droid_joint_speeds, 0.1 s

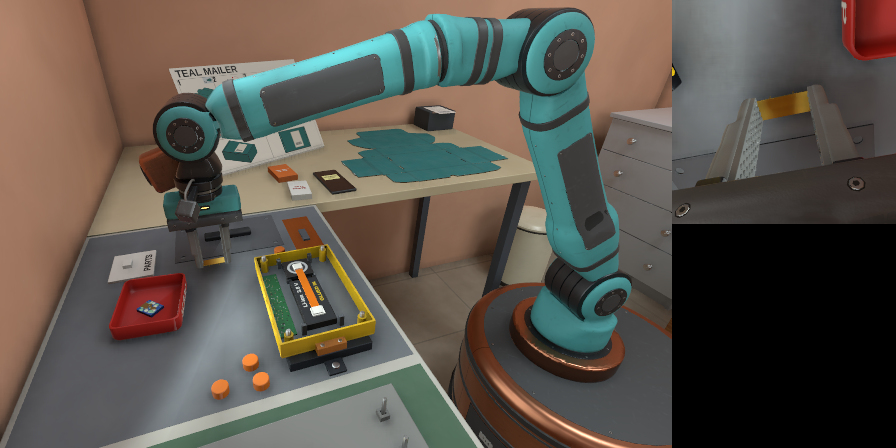R joints -32 26 79 0 75 83, 779 446 29, -1 0 -100, 78 63 -1, 35. Base. Camera 415 875 395, 28 -83 -49, -94 -33 2

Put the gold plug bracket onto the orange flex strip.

[-0.09, -0.31, 0.32, 0.00, -0.01, 0.09, 1.00, 0.000, 0.000, 0.00]
